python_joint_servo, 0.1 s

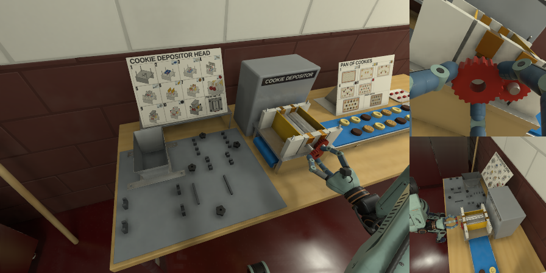R joints 68 40 131 112 97 -82, 330 -332 929, 100 1 -1, 1 -100 0, 45, tips 0 -30 145, 26 15 146, -27 15 145. Torso joints 185. Base. Camera 56 186 1437, 68 -21 -70, -29 -96 0
arm.servo_j([1.191, 0.704, 2.290, 1.960, 1.697, -1.435])
arm.gripper.move(0.045)
arm.move_thumb(0.000, -0.030, 0.145)
arm.move_index(0.026, 0.015, 0.146)
arm.move_middle(-0.027, 0.015, 0.145)
torso.move(0.185)
base.move(0.000, 0.000, 0.000)

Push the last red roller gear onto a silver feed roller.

arm.servo_j([1.187, 0.705, 2.291, 1.969, 1.701, -1.439])
arm.gripper.move(0.030)
arm.move_thumb(0.000, 0.000, 0.130)
arm.move_index(-0.011, -0.007, 0.121)
arm.move_middle(0.010, -0.006, 0.122)
